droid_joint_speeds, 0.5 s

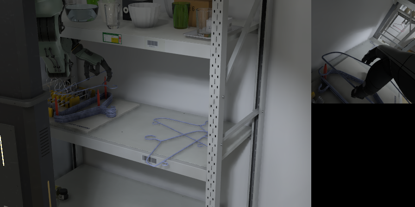R joints -30 48 58 -44 -109 101, 732 210 170, 17 -4 -98, 15 -99 7, 96, tips 19 1 149, 31 114 150, 9 117 150, -14 52 67. Torso joints 604. Base. Camera -1274 -1101 901, 84 41 -35, 44 -90 -1

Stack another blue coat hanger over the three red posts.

[0.00, 0.03, -0.03, 0.08, -0.02, 0.08, 0.30, 0.000, 0.000, 0.000, 0.000, 0.000, 0.000, 0.000, 0.000, 0.000, 0.000, 0.000, 0.000, 0.000, 0.000, 0.000, 0.000]
